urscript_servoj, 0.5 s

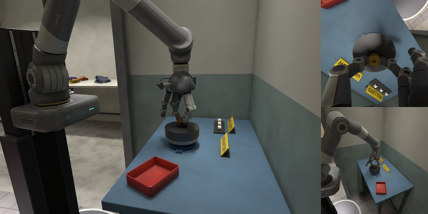R joints 9 28 36 108 -37 59 -121, 539 177 116, 0 0 -100, -80 60 0, 24, tips 0 -26 175, 30 95 176, 0 22 177, -30 96 176. Torso joints 764. Base. Camera 781 -529 361, -41 87 -26, 91 41 -4
servoj([0.1647, 0.4906, 0.6340, 1.8927, -0.6411, 1.0211, -2.1193])
rq_move(214)
set_thumb([0.000, -0.026, 0.175])
set_index([0.030, 0.095, 0.176])
set_middle([0.000, 0.022, 0.177])
set_ring([-0.030, 0.096, 0.176])
set_torso([0.764])
set_base([0.000, 0.000, 0.0000])

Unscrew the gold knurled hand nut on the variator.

servoj([0.2496, 0.5215, 0.7444, 1.8936, -0.7245, 1.0485, -2.6460])
rq_move(239)
set_thumb([0.000, 0.005, 0.161])
set_middle([0.000, -0.022, 0.153])
set_ring([-0.030, 0.095, 0.176])
set_base([0.000, 0.000, -0.0004])
